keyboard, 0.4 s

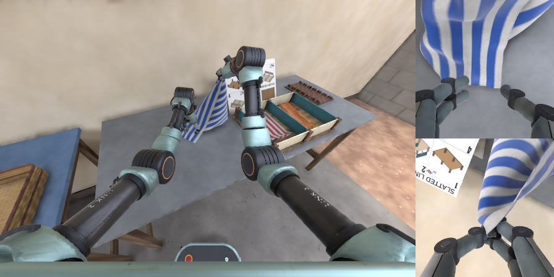R 65 275 661, -28 50 82, -72 46 -53, 0, tips 0 3 141, 12 3 147, -12 -5 143. L -94 547 547, 1 99 11, 89 4 -45, 45, tips 0 31 146, 12 -30 146, -12 -30 147. Base. Head 0 48. Camera 615, 0 74 67, 100 0 0

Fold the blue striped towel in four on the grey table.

L> d1 f32 w3 k3 j1
